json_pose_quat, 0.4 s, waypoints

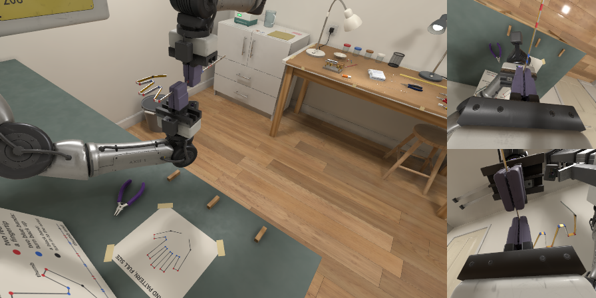R 406 74 367, 0 0 100, -98 -17 0, 0. L 395 134 369, 0 0 -100, 98 17 0, 1. Camera 760 -288 632, -40 65 -65, 81 58 9
{"right": {"position": [0.406, 0.074, 0.367], "rotation": [0.643, -0.001, 0.001, 0.766], "gripper": 0.000}, "left": {"position": [0.395, 0.134, 0.369], "rotation": [0.000, -0.643, -0.766, 0.001], "gripper": 0.001}}

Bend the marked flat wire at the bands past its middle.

{"right": {"position": [0.405, 0.074, 0.367], "rotation": [0.643, 0.003, -0.001, 0.766], "gripper": 0.009}, "left": {"position": [0.394, 0.134, 0.369], "gripper": 0.000}}
